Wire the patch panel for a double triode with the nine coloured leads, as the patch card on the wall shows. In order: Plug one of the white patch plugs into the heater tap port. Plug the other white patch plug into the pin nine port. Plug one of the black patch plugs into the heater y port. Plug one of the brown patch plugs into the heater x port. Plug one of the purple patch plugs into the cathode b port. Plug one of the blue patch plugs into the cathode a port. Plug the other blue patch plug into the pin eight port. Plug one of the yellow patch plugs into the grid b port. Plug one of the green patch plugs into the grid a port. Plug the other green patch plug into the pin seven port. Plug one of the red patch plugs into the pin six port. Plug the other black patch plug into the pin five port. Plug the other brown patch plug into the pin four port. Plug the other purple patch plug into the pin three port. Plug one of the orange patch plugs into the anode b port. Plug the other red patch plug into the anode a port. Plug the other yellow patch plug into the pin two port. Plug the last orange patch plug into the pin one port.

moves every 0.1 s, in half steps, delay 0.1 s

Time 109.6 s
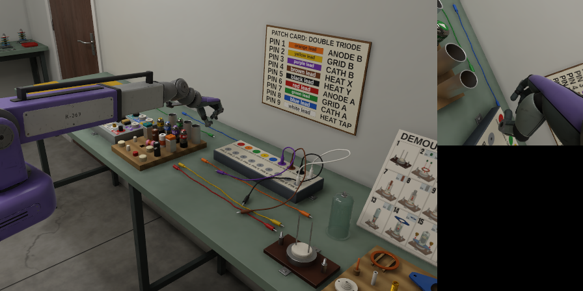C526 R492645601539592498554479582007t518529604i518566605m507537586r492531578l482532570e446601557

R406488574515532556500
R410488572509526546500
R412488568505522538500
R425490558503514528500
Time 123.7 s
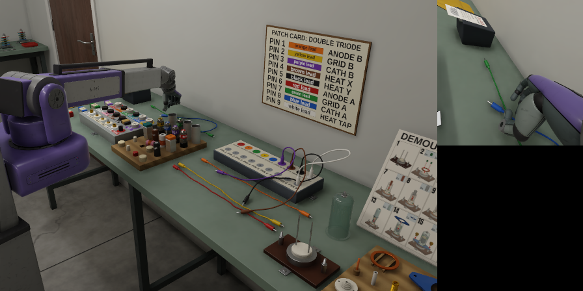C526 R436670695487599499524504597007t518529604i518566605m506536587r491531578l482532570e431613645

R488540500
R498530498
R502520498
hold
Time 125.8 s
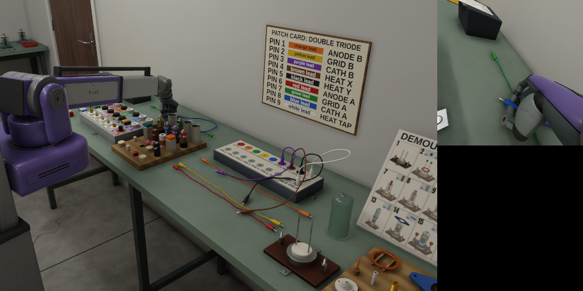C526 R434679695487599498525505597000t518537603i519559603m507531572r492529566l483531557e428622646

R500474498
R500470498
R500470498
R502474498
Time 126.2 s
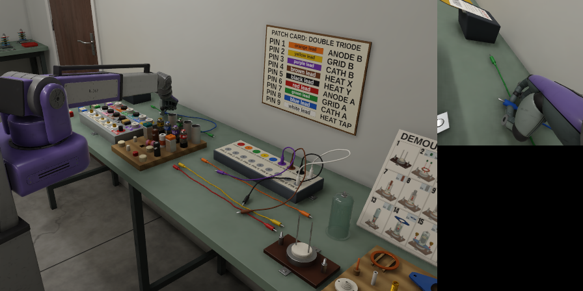C526 R434674695487599498525505597000t518537604i520558604m507532571r492528565l483531556e428619646

R502480496
R500488496
hold
R500496498
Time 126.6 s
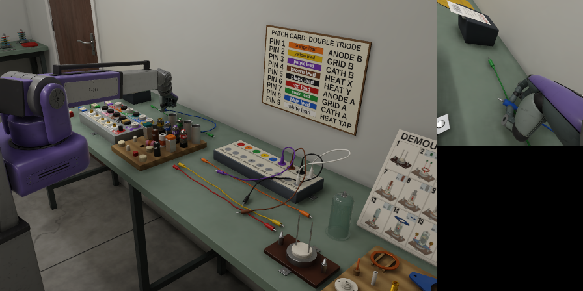C526 R434671695487599498525505597000t518537604i520558604m507532571r492528565l483531556e428616646

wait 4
R500498498
hold
R502498498
hold
hold
hold
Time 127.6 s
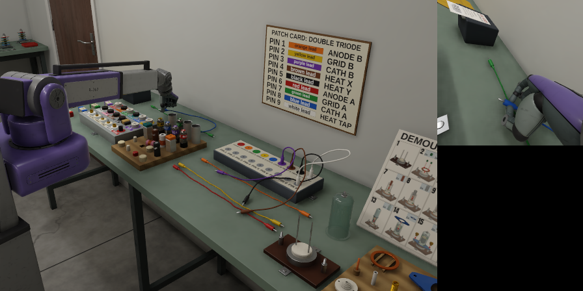C526 R434671696487599498525505597000t518537604i520558604m507532571r492528565l483531556e428616646

R500482490504500498500
R502462482506498496500
R505436466506496494500
R507416452504496492500
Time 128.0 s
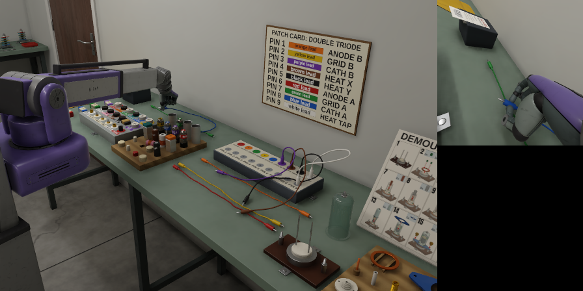C526 R435667694489599500524502597000t518537604i520558604m507532571r492528565l483531556e427613643

R507404440502492488500
R509400434500488486500
R510402432496486486500
R512402432496486484500
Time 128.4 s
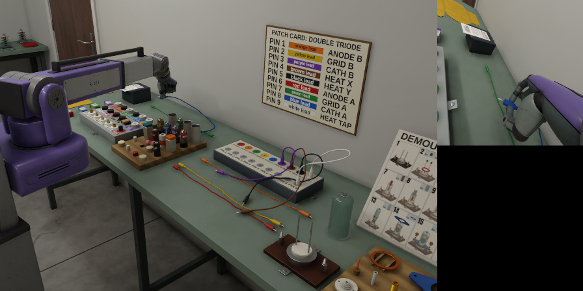C526 R436648682497600501518499598000t518537604i520558604m507532571r492528565l483531556e426598632

R516404430498486478500
R522410426505486474500
R530418421511490466500
R540426417517494458500
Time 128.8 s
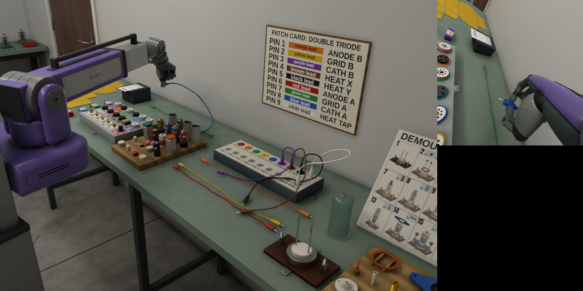C526 R441629668513599503508496600000t518537604i520558604m507532571r492528565l483531556e425583618

R554440421523498451500
R572456428525504443500
R589474442523508439500
R599490456521512436500
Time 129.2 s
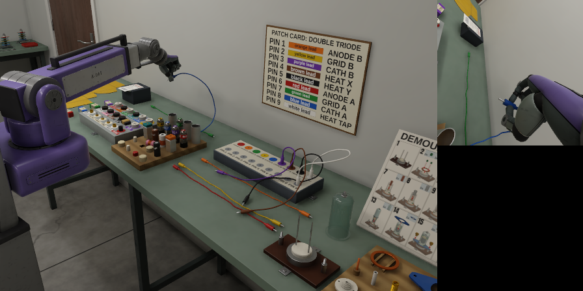C526 R454618654547587518504478597000t518537604i520558604m507532571r492528565l483531556e421579597

R601506464515514440500
R597516466509514444500
R581520466501510454500
R563520465497508464500
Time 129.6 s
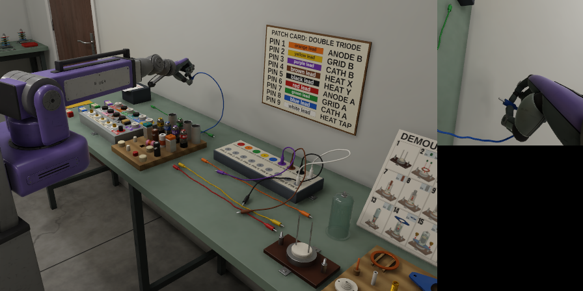C526 R475618646578560519501468595000t518537604i520558604m507532571r492528565l483531556e423591589

R555520465497508470500
R553518461495510472500t502506498i500495497m500500499r500500498
R563520447489510468500
R572520434485512466500
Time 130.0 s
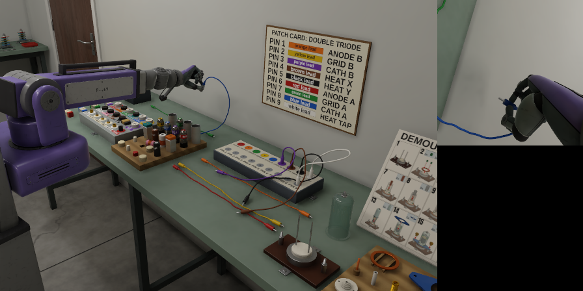C526 R486622639589543513500471596000t518537604i519558604m507532570r492528565l483531556e428600585

R576520422483514466500
R576516414481516470500
R574516410479516474500
R576514410480516480500
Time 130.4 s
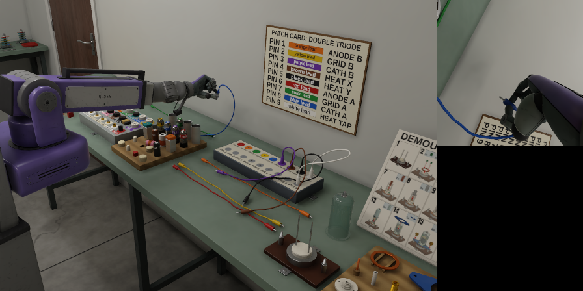C526 R502625623597523500504483598000t519537604i519558604m507532570r492528565l483531556e435608578

R580514416484518486500
R586514422490520492500
R590518428496518496500
R594518432498518500500
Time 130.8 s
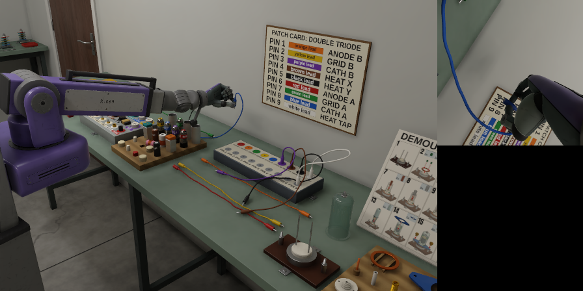C526 R519628606598513486515491599000t519537604i519558604m507532570r492528565l483531556e445613570

R595518436500518500500
R597518436500518500500
R597518436500516500500
R595518436500516500500
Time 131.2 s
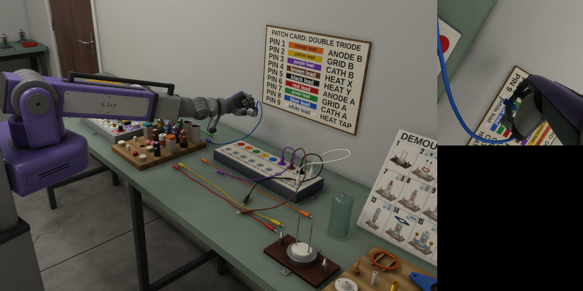C526 R538632593596513475526492596000t519537604i519558604m507532570r492528565l483531556e461617566

R595518436500516500500t500506496
R594520434500516500500
R590522430500514502500
R578526428500514502500
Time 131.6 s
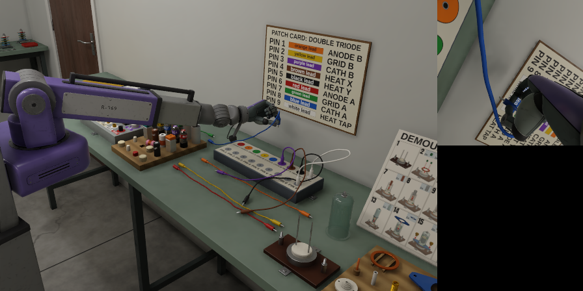C526 R558636579593513465536492593000t519537604i519558604m507532570r492528565l483531556e478621561

R530530431500510502500
R475536439498508502500
R433540458498502504500
R420542478498500504500
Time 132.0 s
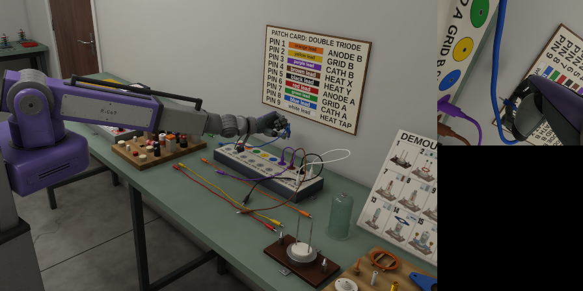C526 R561643566590514459542493590000t519537604i519558604m507532570r492528565l483531556e484625553

R440546491498498506500
R468544495498500506500
R492528498
R498510500
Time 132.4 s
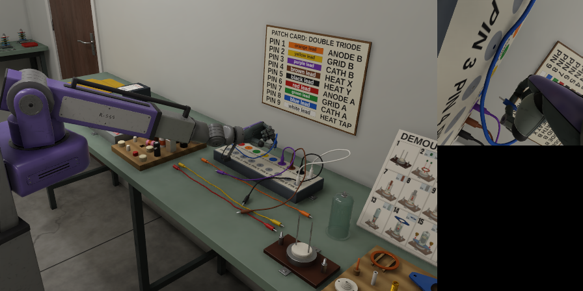C526 R551652564590517460542496591000t519537604i519558604m507532570r492528565l483531556e473631550

hold
hold
hold
hold
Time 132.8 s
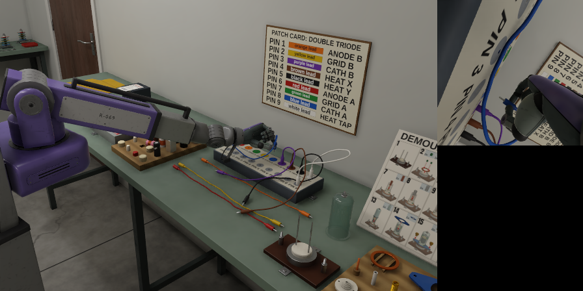C526 R551653564590517459542496591000t519537604i519558604m507532570r492528565l483531556e473632550

hold
R498500500
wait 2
R500498500
Rt499506497
hold
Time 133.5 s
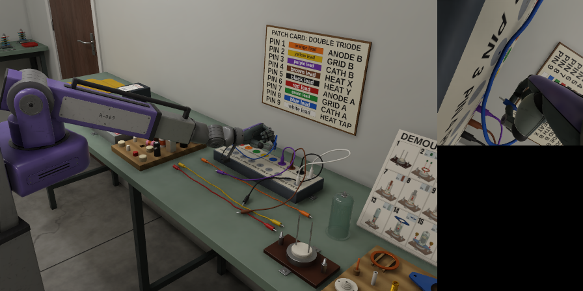C526 R551653565590517459542496591000t519537604i519558604m507532570r492528565l483531556e473632550

hold
hold
hold
R498518496
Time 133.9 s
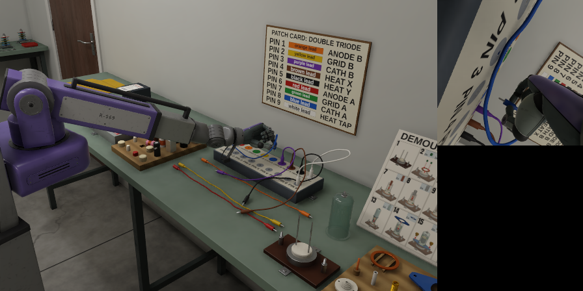C526 R551653565590517459542496591000t518537604i519558604m507532570r492528565l483531556e473632550

R498534494
R500530494
R500516496
R498508498
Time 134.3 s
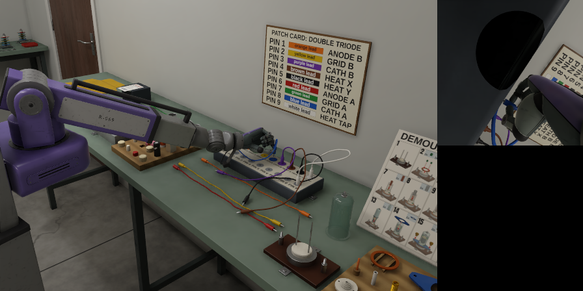C526 R551657564590517459542496591000t518537604i519558604m507532570r492528565l483531556e473636549

R498506500
R500504500
R500506498
R500504498
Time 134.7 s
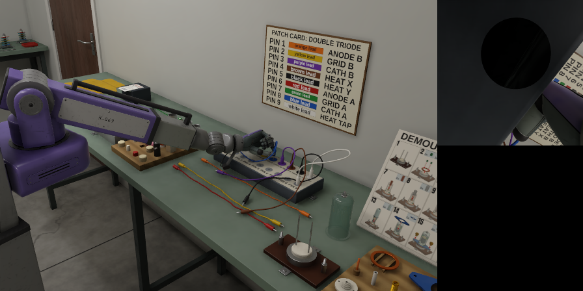C526 R550659564590517459542496591000t518537604i519558604m507532570r492528565l483531556e473638550

R500504500
hold
hold
hold
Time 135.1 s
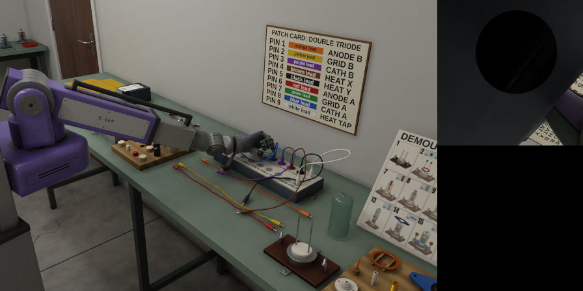C526 R551660564590517459542496591000t517537604i519558604m507532570r492528565l483531556e474639550

R498500498t502513492i503488492m500500503r500501500l500500503
R496500498t503522484i505480484
R496502500t505528477i507476477r500501499
R496502500m500500499l501500500
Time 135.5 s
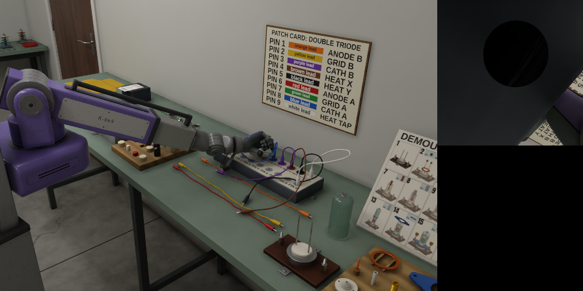C526 R550660564590517459542496591000t517538604i519557603m507532572r492529566l483531558e473639549

R498504500500500504500t505528475i506477478r499500497
R498506500502500506500t505528475
R498508500504498506500m500500499
R498510500504498506500
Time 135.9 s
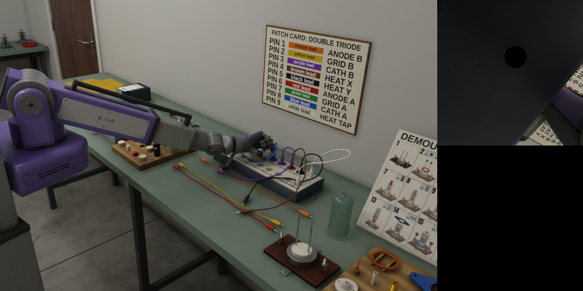C526 R550661564589519459542497591000t517539604i519557602m507532571r492529565l483531557e473638550

R500510500504500508500
R500512500504500508500
R500512500502500506500
R500514498
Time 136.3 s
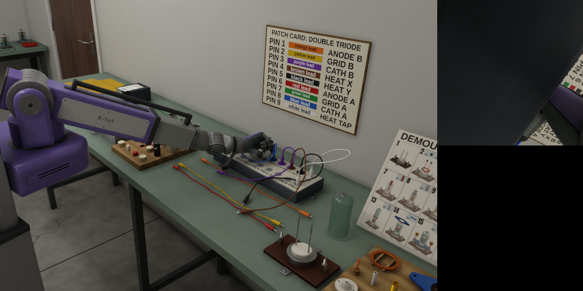C526 R550663564589524461542496591000t516539604i519557603m507532571r492529564l483531557e474638549

R500516498500500502500
R500518498
hold
hold
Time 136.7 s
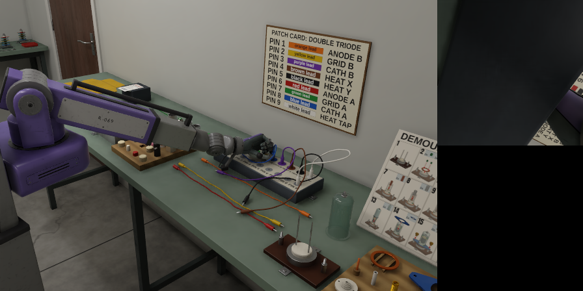C526 R550664564588525461542496591000t515539604i519557603m507532571r492529564l483531557e474638549

hold
R500506500t506522482i504481485r500500499l501500500
R502502500t502509495i501493496l501500500
Rt500499500i500501500r499500500l500500501
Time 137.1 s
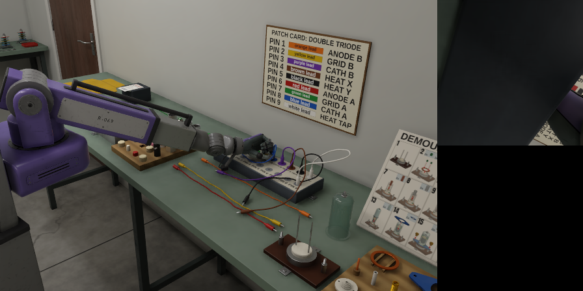C526 R550664564588525461542496591000t515539604i519557603m507532571r492529564l483531557e474638549

Rr499500500l500500501
R502502498i500501500r499500500
Rt500499499i500501500r500500499l501500500
Rt500497501i499503501
Rt501492500i499507502m500500503r500500503l501500504
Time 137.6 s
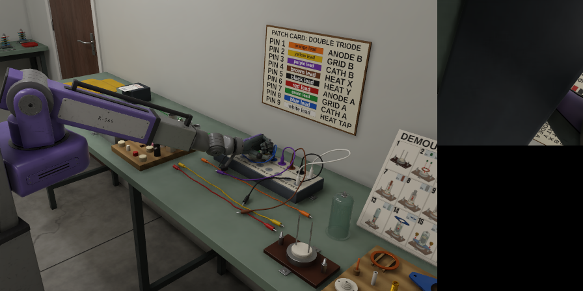C526 R550664564588526461542496591000t514537604i519559603m507532571r491529565l482531557e474638549

Rt502490501i498508502m500501506r500501507l500500504
Rt503493501i499505502m500500509r500501505l500501509
Rt502498499i500501500m500503510r500501503l500501505
R496496500t501501499i500499500m500502506r500501503
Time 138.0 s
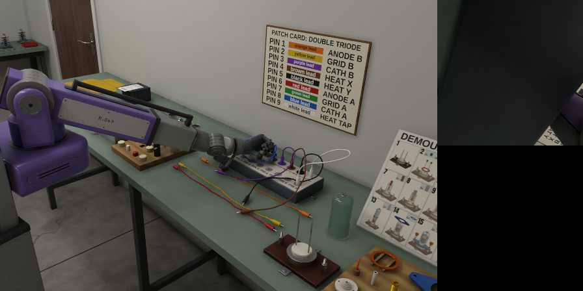C526 R550665564588526461542496591007t516528605i518567605m507533576r492529570l482531562e474639549

R490482504m499502505r500501503l500501502
R482468506500500502500m499501503r500501503l500501502
R476464499496498506500m500501503r500501503l500501502
R474466491490496510500m500501503r499501504l500500505
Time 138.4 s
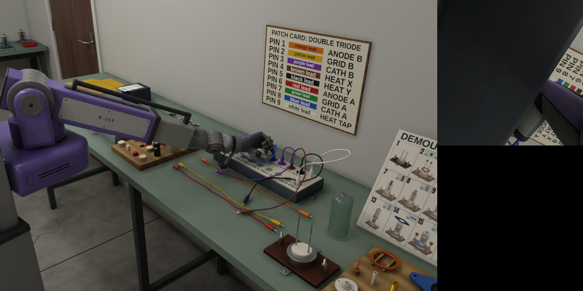C526 R548662565588526461542497591007t517529604i518566605m506535583r492531574l482532565e472636549

R474468487486494514500m500501503l500500504
R474468487486494514500m500501502l500500504
R480476488488494514500
R490486490
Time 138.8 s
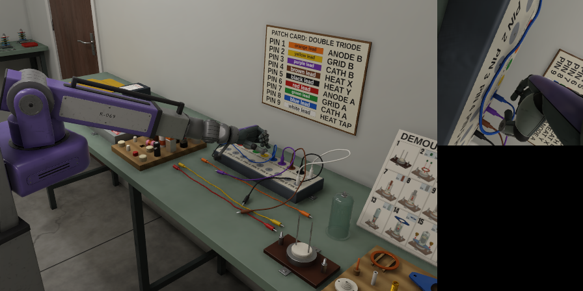C526 R543655563587530461538508592007t517529604i518566605m506536587r491532578l482532570e468626547

R498494496496498504500
hold
R500500500500500500500
hold
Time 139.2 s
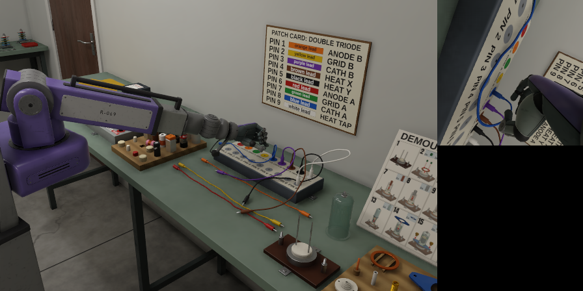C526 R542654562587532462536513592007t517529604i518566605m507536587r491532579l482532570e468622546

hold
R498496500
R488478506506500504500
R478462512512502506500
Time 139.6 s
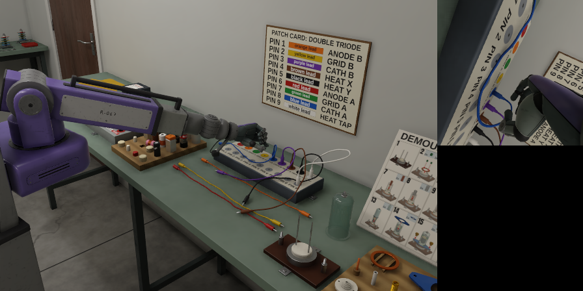C526 R542654562587532462536512592007t517529604i518566605m507536587r491532579l482532570e468623546

R476462515518502512500
R482472516522502516500
R486480516524502521500
R486484516524502521500
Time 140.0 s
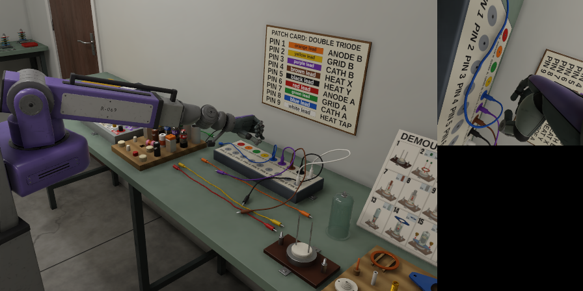C526 R538648565583543465537505593007t517529604i518566605m507536587r491532579l482532570e465615546

R484486518524502523500
R473486523527502537500
R461488531533504557500
R451488537532504571500
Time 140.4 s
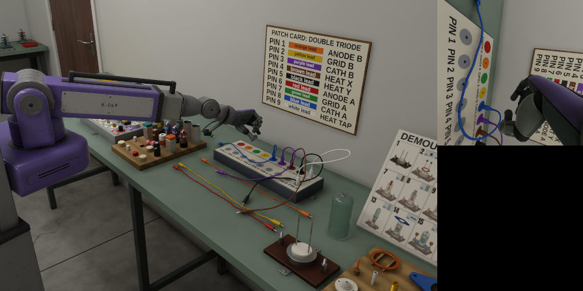C526 R534646569573563472539497592007t517529604i518566605m507536587r491532579l482532570e466607546

R445490535528504577500
R441486533522504579500
R439480533518506578500
R447466547518512572500
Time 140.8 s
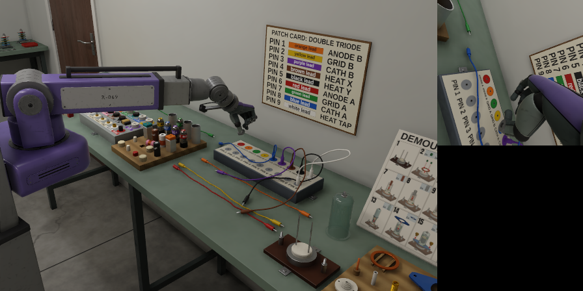C526 R521645576532594485542500591007t517529604i518566605m507536587r491532579l482532570e474595547

R455456561519518562500
R463470561513516544500
R467490551507508528500
R479502530504502514500
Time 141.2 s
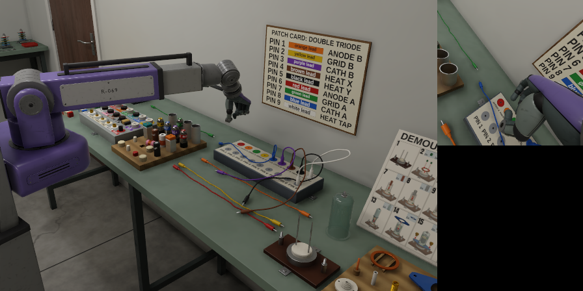C526 R510638588490599495549509587007t517529604i518566605m507536587r491532579l482532570e482586554

R490500512
R498500500
hold
hold
hold
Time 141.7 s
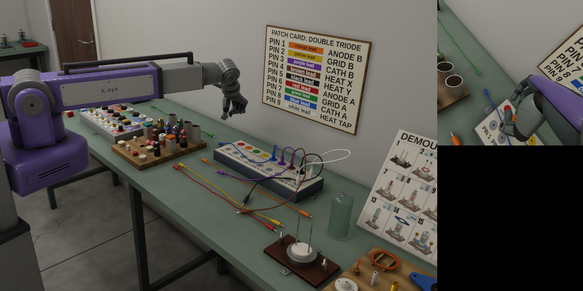C526 R507638592484599497549510587007t517529604i518566605m507536587r491532579l482532570e482586557

hold
B498496500
B494488500
B488479500
B483470500
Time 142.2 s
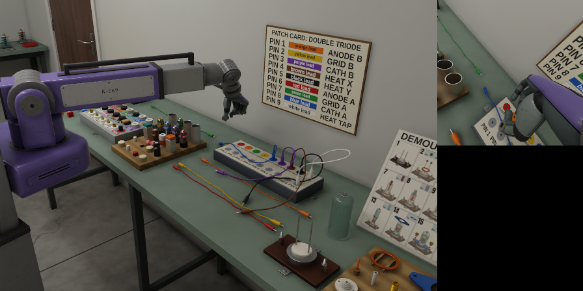C526 R509639589484599497549511587007t517529604i518566605m507536587r491532579l482532570e483586554

B479463500
B476456500
B473451499
B470446499
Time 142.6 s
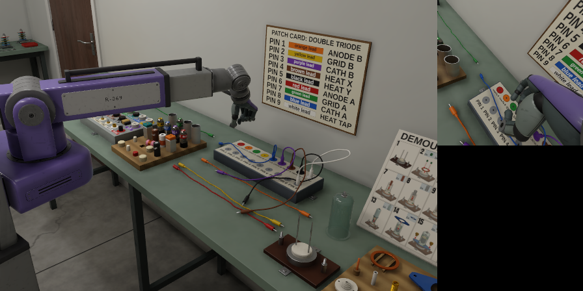C526 R516638571484599497549511587007t517529604i518566605m507536587r491532579l482532570e489586538

B469445500
B470445500
B470445500
B471447499
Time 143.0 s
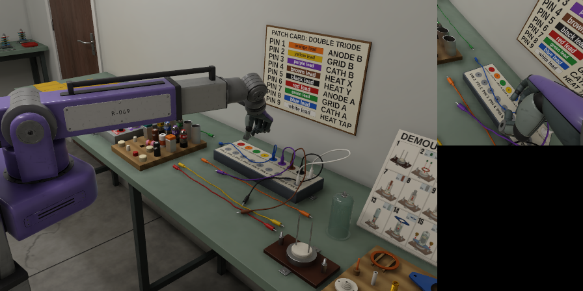C526 R526638545484599497549510587007t517529604i518566605m507536587r491532579l482532570e499586513

B473451499
B476456500
B480464500
B484471500
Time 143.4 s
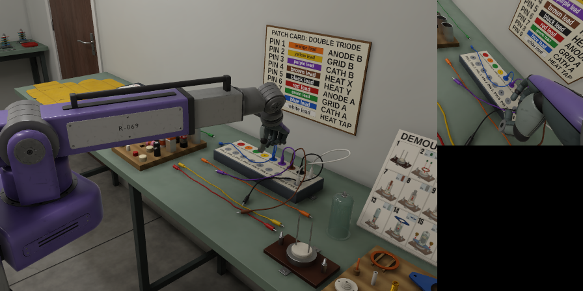C526 R535638523484599497549510587007t517529604i518566605m507536587r491532579l482532570e509586490

R498498502 B489480500
B494489500
hold
hold
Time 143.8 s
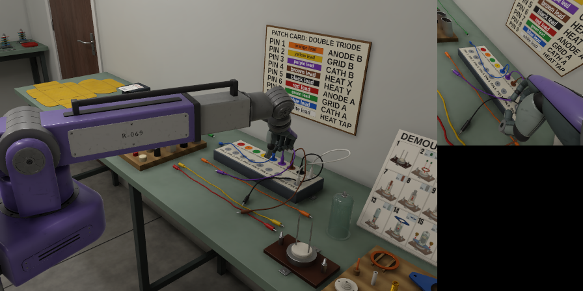C526 R538638515484599497549510587007t517529604i518566605m507536587r491532579l482532570e513586481

hold
hold
hold
R496508504496486496500
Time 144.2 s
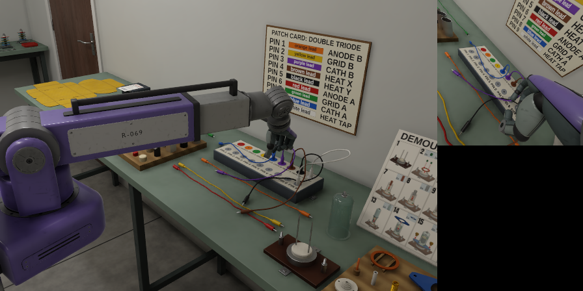C526 R538638516484599497549510587007t517529604i518566605m507536587r491532579l482532570e513586481

R492516508492468490500
R488522512488448482500
R486524512487436476500
R486526512487430470500
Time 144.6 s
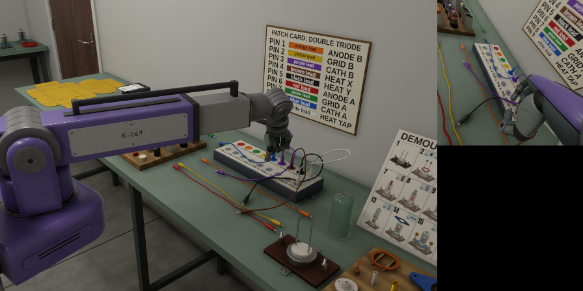C526 R537642517495599488527512596007t517529604i518566605m507536587r491532579l482532570e513588483

R486526510489426470500
R486526510489424472500
R486528510488424478500
R488530510488424490500
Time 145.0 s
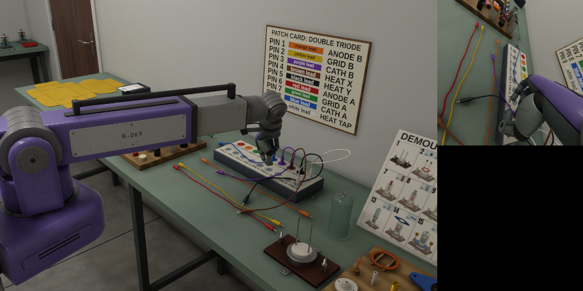C526 R535648519523596485479520596007t517529604i518566605m507536587r491532579l482532570e511591489

R490532512486424504500
R492534514482430522500
R494536514479438536500
R496538516479454540500
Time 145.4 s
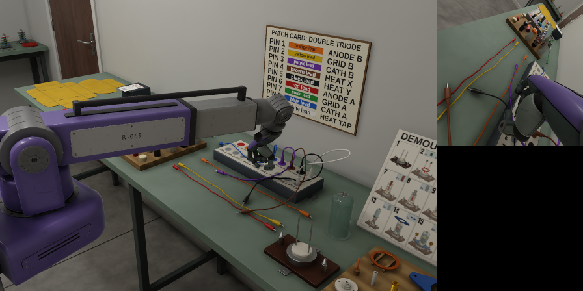C526 R533655522524596487434526571007t517529604i518566605m507536587r491532579l482532570e518596497

R496534516483470534500
R496522510490486522500
hold
R498498498
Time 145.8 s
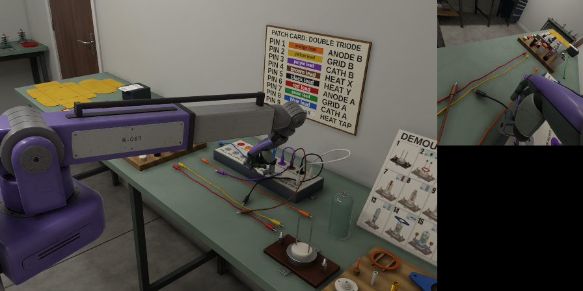C526 R532661525508598481418517554007t517529604i518566605m507536587r491532579l482532570e531604509

hold
hold
hold
R488506486500498502500
R477514473502496502500
